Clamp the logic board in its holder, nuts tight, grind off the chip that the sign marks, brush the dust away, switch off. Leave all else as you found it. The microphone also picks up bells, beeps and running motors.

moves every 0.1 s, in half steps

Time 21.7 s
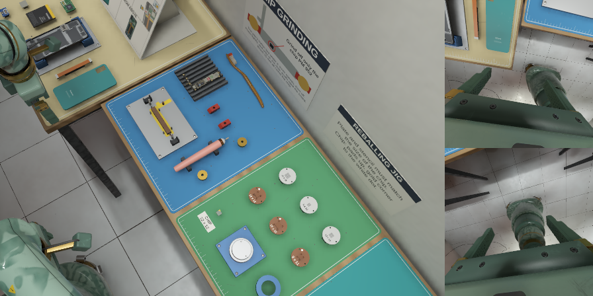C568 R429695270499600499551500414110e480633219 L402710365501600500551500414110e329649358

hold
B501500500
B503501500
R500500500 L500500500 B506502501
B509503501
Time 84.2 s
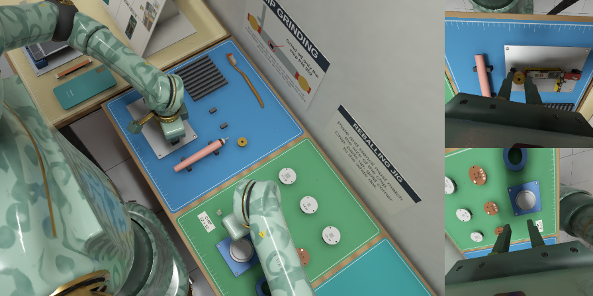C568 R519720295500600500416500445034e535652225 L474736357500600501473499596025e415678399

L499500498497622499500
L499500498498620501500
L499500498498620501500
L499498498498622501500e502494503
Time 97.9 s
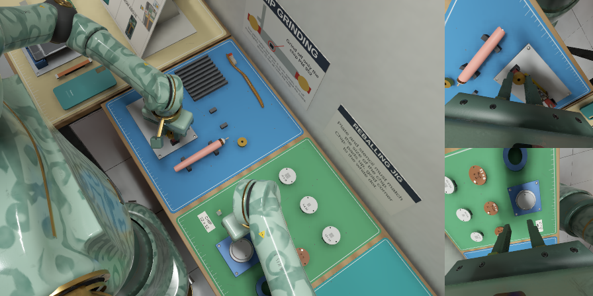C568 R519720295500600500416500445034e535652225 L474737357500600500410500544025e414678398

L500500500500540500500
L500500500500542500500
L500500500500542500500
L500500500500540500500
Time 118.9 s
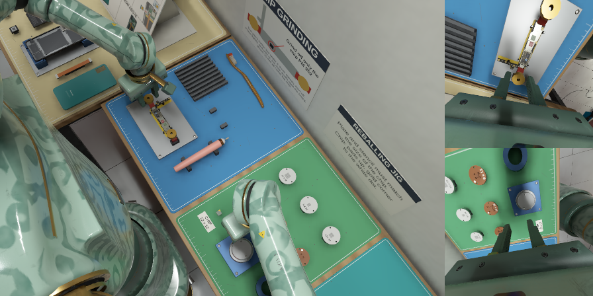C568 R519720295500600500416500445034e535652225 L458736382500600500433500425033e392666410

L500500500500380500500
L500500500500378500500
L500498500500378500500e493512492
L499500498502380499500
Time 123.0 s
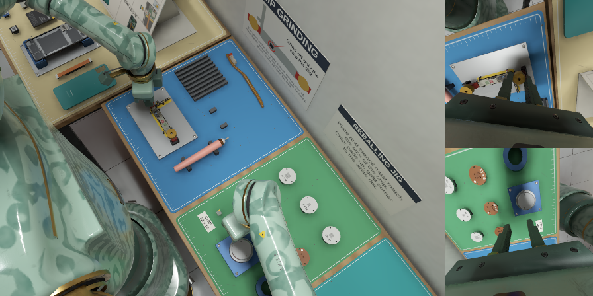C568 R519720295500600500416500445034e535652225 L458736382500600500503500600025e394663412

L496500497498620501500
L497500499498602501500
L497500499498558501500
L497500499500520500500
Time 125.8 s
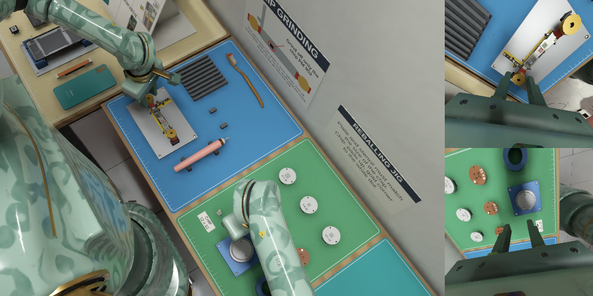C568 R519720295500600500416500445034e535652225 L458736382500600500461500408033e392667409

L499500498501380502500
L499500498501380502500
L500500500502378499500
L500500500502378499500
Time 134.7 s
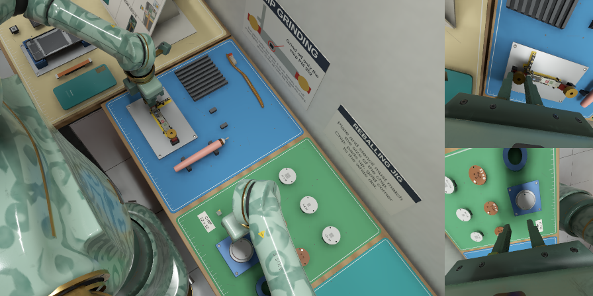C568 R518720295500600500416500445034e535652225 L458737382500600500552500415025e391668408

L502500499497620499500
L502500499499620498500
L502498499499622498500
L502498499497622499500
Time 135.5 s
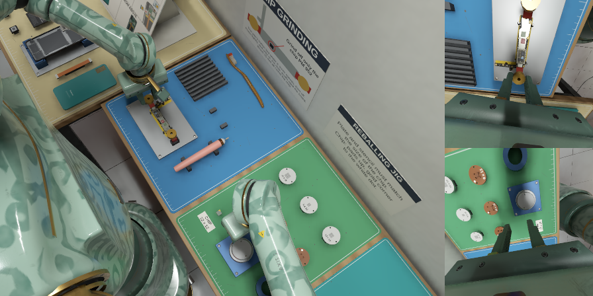C568 R519720295500600500416500445034e535652225 L458737383500600500407500463025e393666410

L501500497497622499500
L500500500500622500500
L500498500500610500500
L500500500500490500500
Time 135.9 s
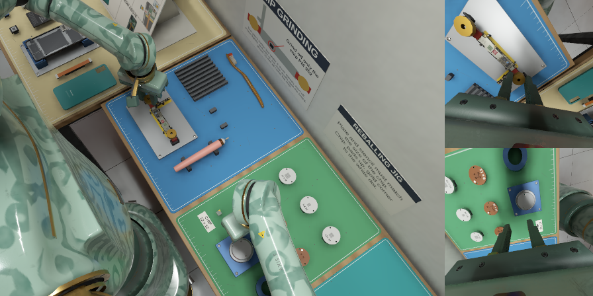C568 R519720295500600500416500445034e535652225 L458737382500600500410500544025e394664411

hold
hold
hold
hold
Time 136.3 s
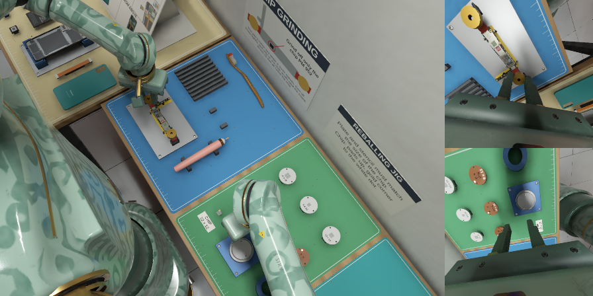C568 R519720295500600500416500445034e535652225 L458737382500600500403500523024e393665411

L499500498500516500500
L499500498500530500500
L500500500500538500500
L500500500500540500500
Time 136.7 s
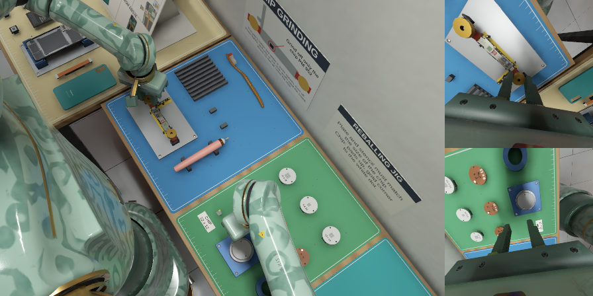C568 R519720295500600500416500445034e535652225 L458737382500600500409500542025e393664411

L500500500500542500500
L500500500500542500500
L500500500498540501500
L500500500497538499500
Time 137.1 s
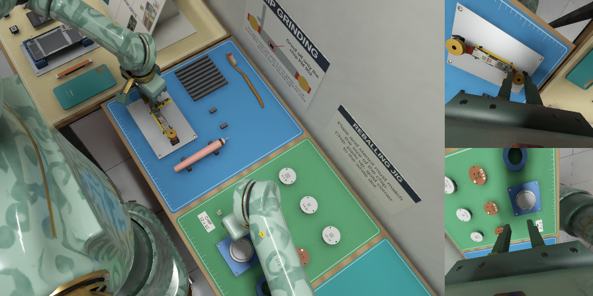C568 R519720295500600500416500445034e535652225 L458737382499600500425500566025e394664411

L499500498499538498500
L499498498500540500500
L499498498500540500500
L500498500500538500500
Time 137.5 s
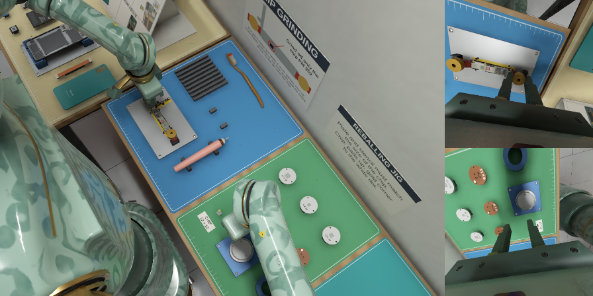C568 R519720295500600500416500445034e535652225 L458737382500600500445500584025e394664412

L500498500500524500500
L500498500500510500500
hold
hold
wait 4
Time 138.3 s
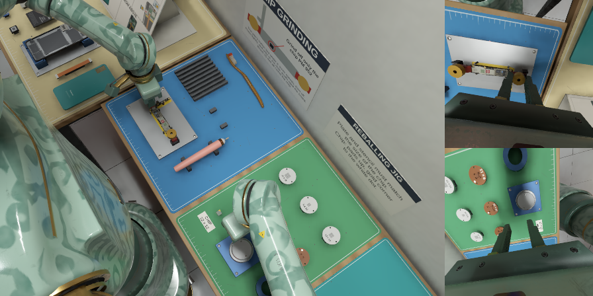C568 R519720295500600500416500445034e535652225 L458737382499600500451500587025e394663412

L500498500500502500511
hold
L499498498
L499498498
hold
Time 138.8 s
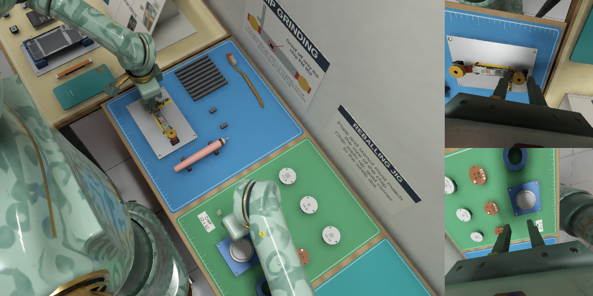C568 R519720295500600500416500445034e535652225 L458736382499600500452500588036e394663412

hold
R487506530500526500500 L502478499500484500500
R475512562500552500500 L504460495500464500497
R463518587500572500500e496538591 L510464492500438500500
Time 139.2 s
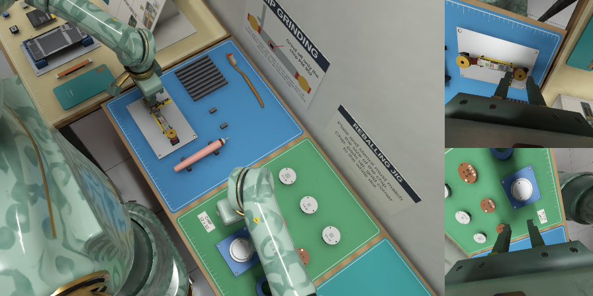C568 R515722303500600500406500467034e535656232 L458731382500600500438500578033e394662413

R460518597502584499500e496522605 L513480490500416500500
R456520602502588499500e493508616 L516484487500402500500
R457520604503590501500e487498617 L516484487500400500500
R457520604503590501500e475502612 L514486488501400502500
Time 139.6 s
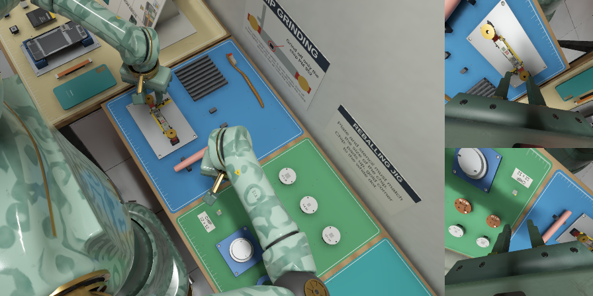C568 R507726324500600500405500530034e533659255 L461728379500600499402500521033e397662412

R457520604502588499500e465508606 L515486490501400502500
R459518600502584499500e458508601 L516486487501398502500
R463518589503578501500e458502590 L515486485497400502500
R472520566503558501500e463506562 L515486482489402504500
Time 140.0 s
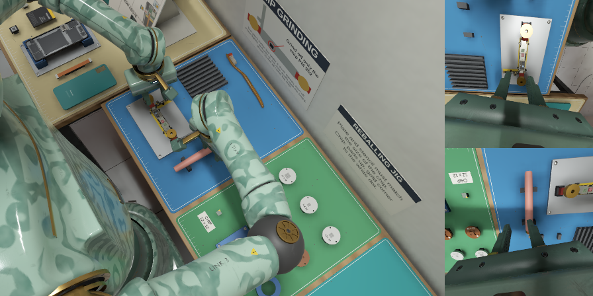C568 R498730344500600500437500577034e525660276 L465725376500600497413498451033e401662412

R485522538502534499500 L518484479479404507500
R494516517502516499500 L520484475466408509500
L521484472453412510500
L522482470440422508500
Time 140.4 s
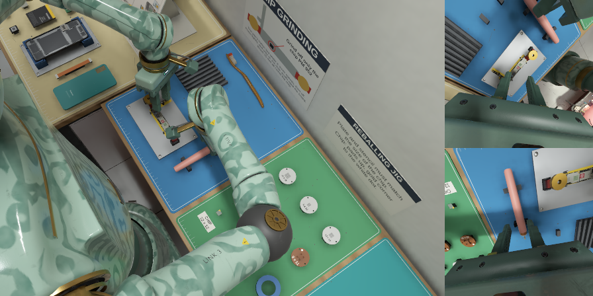C568 R497733348500600500445500584034e521662281 L469722371502595470461473412033e401662413

L525480468429432505500
L527478467419442499500
L528476468413448496500
L528474473411452492500
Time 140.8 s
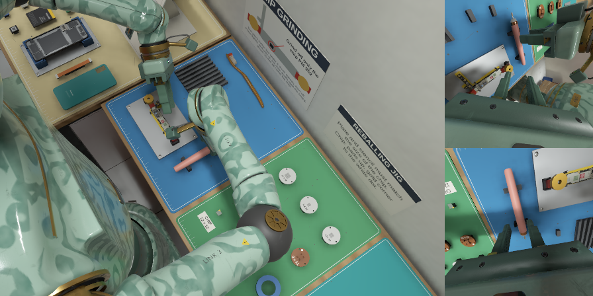C568 R497733348500600500445500584034e521662281 L475717365523564427495426433033e392665411

L527474478416458489500
L518484488445474492500
hold
hold
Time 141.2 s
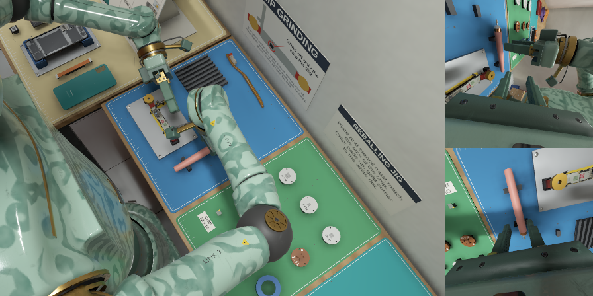C568 R497733348500600500445500584034e521662281 L478715363538537415500408460033e388671406

hold
hold
hold
L498500497
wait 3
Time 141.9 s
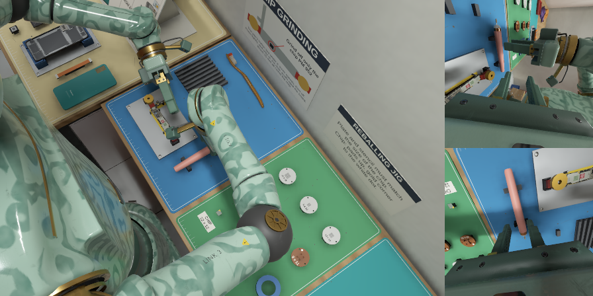C568 R497733348500600500445500584034e521662281 L478715362538537415500408460033e388671406

L510490492469484497500e488530475
L518480488440472495500e481564442
L517480490440472495500e481574428
L513484495456478495500e487558436
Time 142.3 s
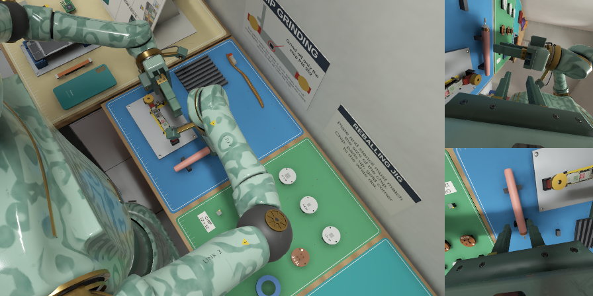C568 R497733348500600500445500584034e521662281 L480712361550510414501401489033e386681397

L507492496476488497500e492532461
hold
R499500498
hold
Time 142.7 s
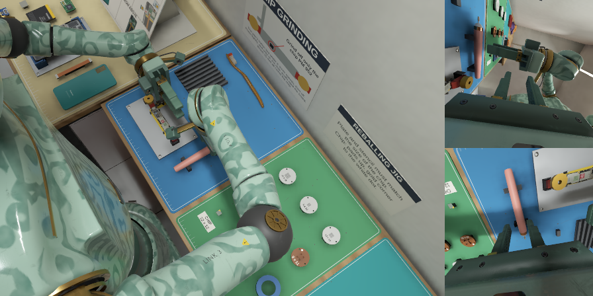C568 R497733348500600500445500584034e521662281 L481711360555500416500400500033e385685392

R499504498
R494520501e494504506
R489540501e488506511
R493546499
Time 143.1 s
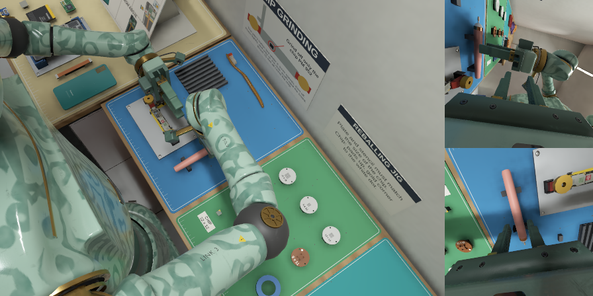C568 R496739348500600500445500584034e520663282 L481711360555500416500400500033e385685392

R497540499
R499522498
R499508498
hold
hold
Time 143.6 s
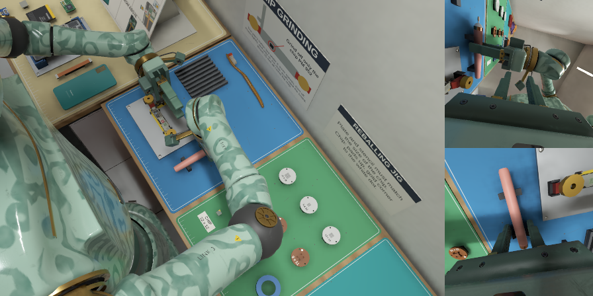C568 R495743348500600500445500584034e518665282 L481711360555500416500400500033e385685392

R500498500500500500466
hold
hold
hold
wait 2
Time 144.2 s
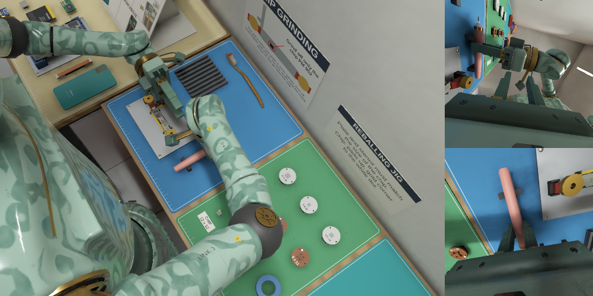C568 R496743348500600500445500584019e518665282 L481711360555500416500400500033e385685392

R500472500
R500444500
R500420500
R498410501 L503500496
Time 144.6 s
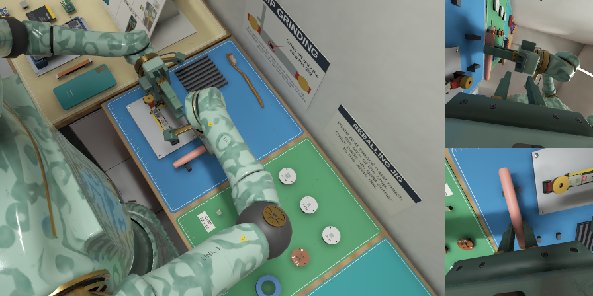C568 R496733348500600500445500584019e522660282 L481711360555500416500400500033e385685392

R500410500 L511498483e506512485
R499420498 L521496468e511524474
R499438498 L526496460e514528467
R497456499 L525500463e514526467
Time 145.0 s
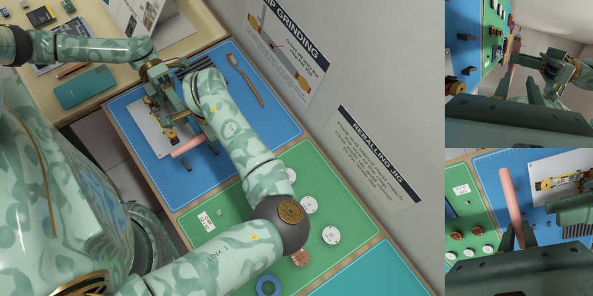C568 R496717348500600500445500584019e526651283 L485711355555500416500400500033e387689388

R498476501 L521500468e513518474
L517500472
L509498483
hold
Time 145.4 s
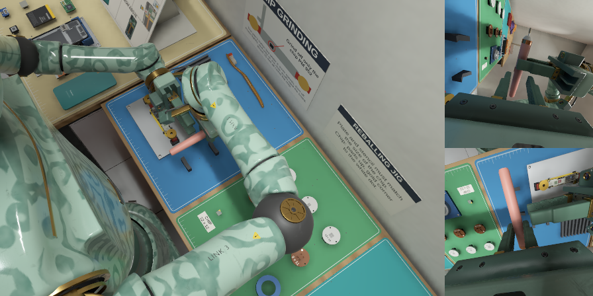C568 R496714348500600500445500584019e527649283 L489711349555500416500400500033e389692384

hold
hold
hold
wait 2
L510500485500500500494
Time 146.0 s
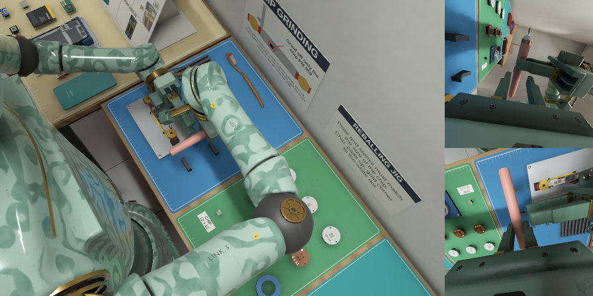C568 R496714348500600500445500584019e527649283 L489711349555500416500400500032e389692384

L519502469
L524502464
L520502470
L511502483
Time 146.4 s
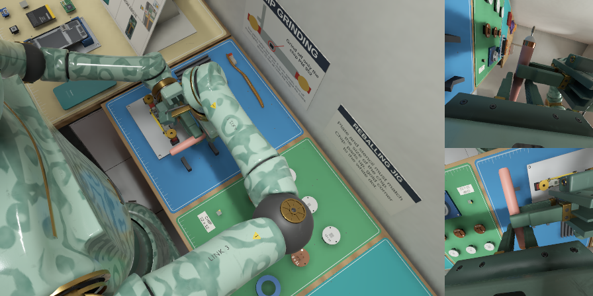C568 R496714348500600500445500584019e527649283 L493711343555500416500400500027e393694381

hold
hold
L499498498500500500488
hold
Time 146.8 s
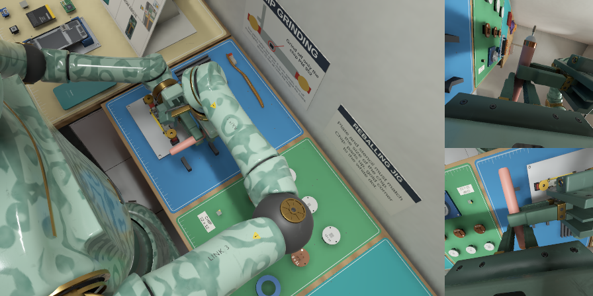C568 R496714348500600500445500584019e527649283 L493711342555500416500400500019e393694381

hold
hold
hold
hold
